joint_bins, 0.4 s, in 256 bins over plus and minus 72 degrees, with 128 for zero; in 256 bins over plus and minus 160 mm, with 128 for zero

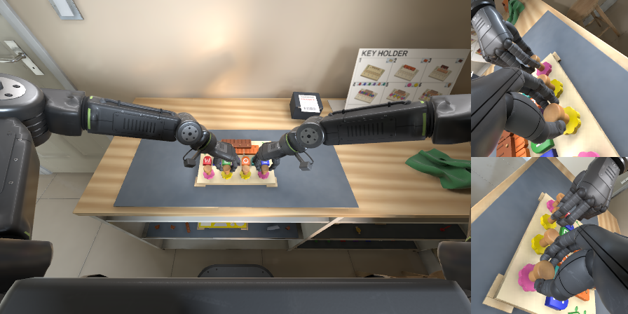R joints 103 43 -130 111 110 -24 -33, 445 -99 68, 0 -1 -100, 17 98 -1, 21, tips 12 23 104, 20 56 106, 6 57 105, -8 33 51, -18 34 45. L joints 97 33 -123 106 109 -27 -32, 444 31 68, 0 1 -100, -4 100 1, 21, tips 14 -23 104, 21 -56 105, 6 -57 105, -8 -34 50, -18 -34 45. Torso joints 729. Base. Head 0 54. Camera 127 0 570, 59 0 -81, 0 -100 0

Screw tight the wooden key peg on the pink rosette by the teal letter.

112 139 148 142 42 106 232 20 128 128 128 128 128 128 128 128 128 128 128 127 128 129 127 117 123 143 111 145 95 79 19 127 128 128 128 128 128 128 128 128 128 128 126 128 127 126 127 128 128 128 128 128
